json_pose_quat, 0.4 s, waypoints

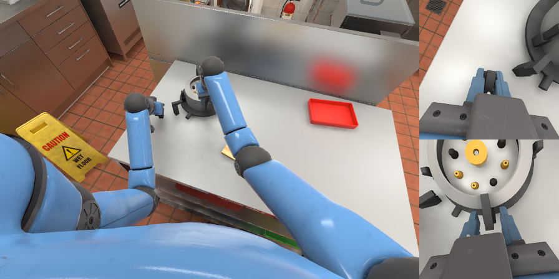R 642 136 1004, 27 13 -96, 43 -90 0, 38. L 584 352 952, 56 6 -82, 11 -99 1, 20. Base. Camera 96 14 1606, 50 11 -86, 21 -98 0
{"right": {"position": [0.642, 0.136, 1.004], "rotation": [0.033, -0.964, -0.218, -0.146], "gripper": 0.038}, "left": {"position": [0.584, 0.352, 0.952], "rotation": [0.013, -0.954, -0.051, -0.296], "gripper": 0.020}, "base": [0.000, 0.000, 0.000]}

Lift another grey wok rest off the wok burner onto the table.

{"right": {"position": [0.642, 0.136, 1.003], "gripper": 0.010}, "left": {"position": [0.584, 0.352, 0.951], "gripper": 0.038}}
